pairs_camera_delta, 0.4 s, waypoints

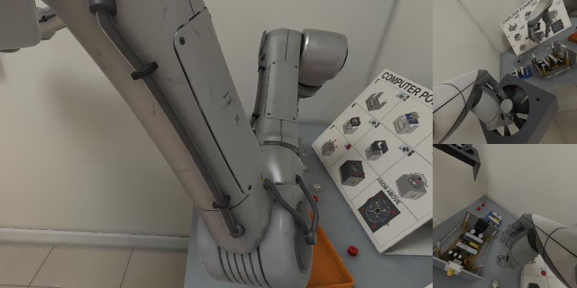R 155 -36 673, -6 86 51, 2 -51 86, 28, tips 15 29 134, 26 73 135, 7 72 135, -11 44 72. L -149 -212 800, -7 86 50, -96 8 -28, 22, tips 14 -24 134, 17 -76 135, 7 -49 67, -11 -47 60. Base. Camera 438, 7 -86 -50

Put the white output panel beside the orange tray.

R: position x=-72 y=+42 z=-45 rotation rx=-0.2 ry=-3.2 rz=-1.7 grip=-1 thumb thumb_x=+0 thumb_y=+1 thumb_z=+0 index index_x=+0 index_y=-1 index_z=+0 middle middle_x=+0 middle_y=-1 middle_z=+0 ring ring_x=+0 ring_y=+0 ring_z=+0 | L: position x=+0 y=-1 z=-1 rotation rx=+0.1 ry=+0.0 rz=+0.0 grip=-16 thumb thumb_x=-6 thumb_y=-29 thumb_z=-9 index index_x=+4 index_y=+28 index_z=-9 middle middle_x=+0 middle_y=+1 middle_z=+0 ring ring_x=+0 ring_y=+0 ring_z=+0 | base forward=+0 left=+0 turn_left=+0.0
